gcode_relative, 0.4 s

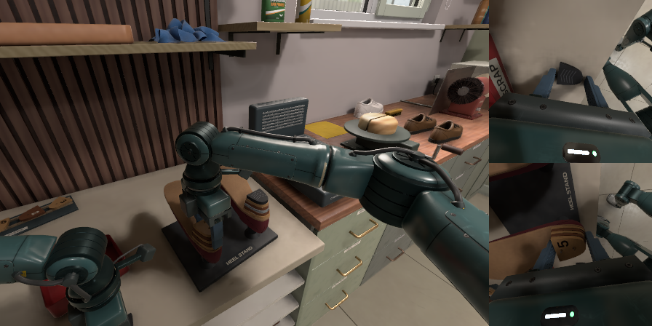R 454 77 952, -1 0 -100, -79 -62 0, 56. L 324 234 839, 0 0 -100, -79 -61 0, 55. Base. Head 0 30. Camera 120 0 1316, 87 0 -50, 0 -100 0

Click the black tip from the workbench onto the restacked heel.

T1 G91 G1 X-0.1 Y-0.2 Z9.8 A0.0 B0.0 C0.3 S69.9
T2 G91 G1 X0.0 Y0.4 Z-3.7 A0.0 B0.0 C0.0 S39.0
